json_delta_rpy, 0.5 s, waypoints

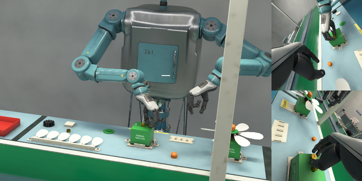R 372 29 101, 0 -1 -100, 61 79 -1, 18, tips 14 30 123, 23 63 125, 6 63 125. L 407 231 203, 1 0 -100, -47 88 0, 16, tips 15 -25 124, 16 -68 125, 7 -44 74. Base. Camera 2046 339 810, -93 -21 -31, -24 97 5

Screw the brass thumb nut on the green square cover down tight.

{"right": {"position": {"x": 0.2, "y": -0.3, "z": -0.4}, "rotation": {"roll": 0.9, "pitch": 0.2, "yaw": 6.3}, "grip": 0.17, "thumb": {"thumb_x": 0.8, "thumb_y": 2.6, "thumb_z": 1.1}, "index": {"index_x": 0.0, "index_y": -1.1, "index_z": 0.0}, "middle": {"middle_x": 1.0, "middle_y": -0.2, "middle_z": 1.0}}, "left": {"position": {"x": 0.1, "y": 0.2, "z": 0.3}, "thumb": {"thumb_x": -0.1, "thumb_y": -0.1, "thumb_z": 0.0}, "index": {"index_x": 0.0, "index_y": 0.2, "index_z": 0.0}, "middle": {"middle_x": 0.0, "middle_y": -0.1, "middle_z": 0.1}}}
